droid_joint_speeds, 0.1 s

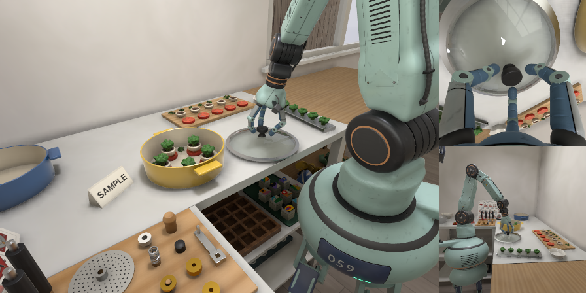R joints 121 10 136 33 33 -62, -182 -337 61, 2 -23 -97, 6 -97 23, 51, tips 0 -34 146, 29 17 147, -29 16 147. Torso joints 154. Base. Camera 481 -28 395, -71 -52 -48, -57 82 -4

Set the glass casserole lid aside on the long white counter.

[-0.07, -0.34, -0.23, -0.24, 0.44, 0.53, 0.65, 0.000, 0.010, 0.000, 0.000, 0.000, 0.000, 0.000, 0.000, 0.000, 0.000, 0.000, 0.000, 0.00]
